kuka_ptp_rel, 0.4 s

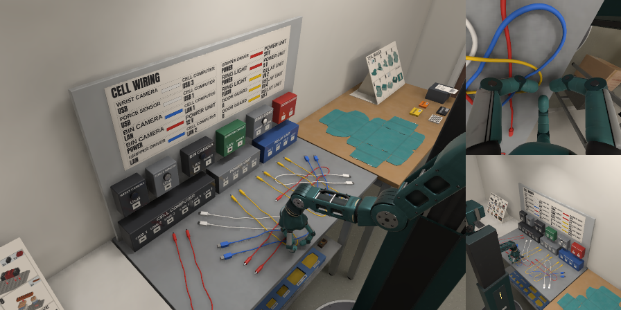R joints 89 14 61 -7 -56 -159, 93 -348 7, 10 33 -94, 27 90 34, 22, tips 0 -18 136, 17 10 136, -17 10 137. Torso joints 839. Base. Camera 803 -62 976, -61 -51 -61, -64 77 1

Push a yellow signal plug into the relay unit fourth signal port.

PTP_REL {A1 -3.19, A2 -8.81, A3 10.36, A4 -7.00, A5 6.96, A6 6.81}
GRIP(23.7)
